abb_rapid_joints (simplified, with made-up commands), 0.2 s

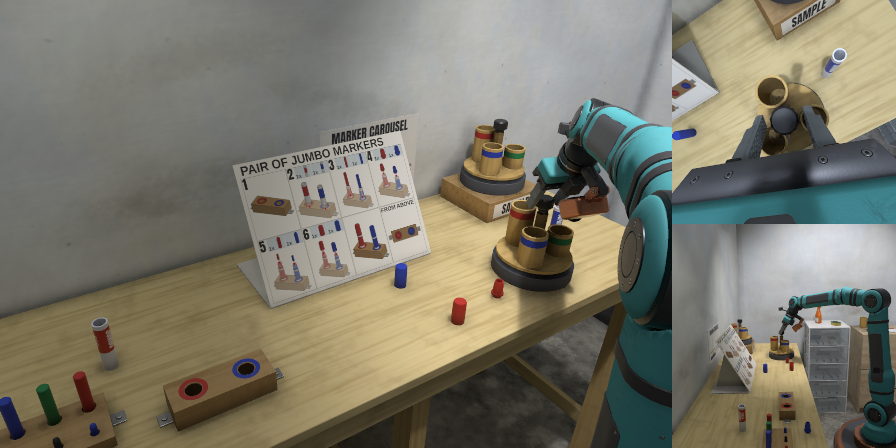R joints 50 2 98 16 56 144, 558 -508 979, 44 -16 -88, -35 -94 0, 52. Camera -35 424 1483, 73 -48 -49, -55 -83 0
MoveAbsJ [49.7,2.1,98.2,16.1,55.8,144.2], v10, fine, tool0;
g_MoveTo 52.3;

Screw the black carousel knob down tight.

MoveAbsJ [50.1,2.2,96.1,16.9,58.6,142.0], v80, fine, tool0;
